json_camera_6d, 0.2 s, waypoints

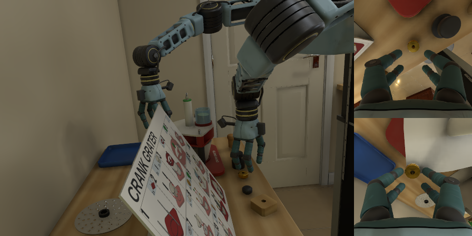R -69 20 900, 11 96 27, 69 12 -71, 35, tips 19 -26 131, 19 26 131, -19 26 131, -19 -25 131. L 208 128 790, 11 96 27, 62 -28 74, 42, tips 18 29 131, 19 -29 131, -19 -29 131, -19 29 131. Base. Camera 414, -10 -96 -27
{"right": {"position": [-0.069, 0.020, 0.900], "rotation": [0.717, -0.260, 0.647, 0.689, 0.122, -0.715], "gripper": 0.035, "thumb": [0.019, -0.026, 0.131], "index": [0.019, 0.026, 0.131], "middle": [-0.019, 0.026, 0.131], "ring": [-0.019, -0.025, 0.131]}, "left": {"position": [0.208, 0.128, 0.790], "rotation": [-0.778, -0.084, 0.622, 0.618, -0.276, 0.736], "gripper": 0.042, "thumb": [0.018, 0.029, 0.131], "index": [0.019, -0.029, 0.131], "middle": [-0.019, -0.029, 0.131], "ring": [-0.019, 0.029, 0.131]}, "base": [0.000, 0.000, 0.000]}

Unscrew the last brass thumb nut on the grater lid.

{"right": {"position": [-0.075, 0.018, 0.911], "rotation": [0.991, -0.122, 0.054, 0.084, 0.257, -0.963], "gripper": 0.035, "thumb": [0.019, -0.026, 0.131], "index": [0.019, 0.026, 0.131], "middle": [-0.019, 0.025, 0.131], "ring": [-0.019, -0.026, 0.131]}, "left": {"position": [0.208, 0.128, 0.791], "rotation": [-0.778, -0.084, 0.622, 0.618, -0.275, 0.736], "gripper": 0.042, "thumb": [0.018, 0.029, 0.131], "index": [0.019, -0.029, 0.131], "middle": [-0.019, -0.029, 0.131], "ring": [-0.019, 0.028, 0.131]}, "base": [0.000, 0.000, 0.000]}
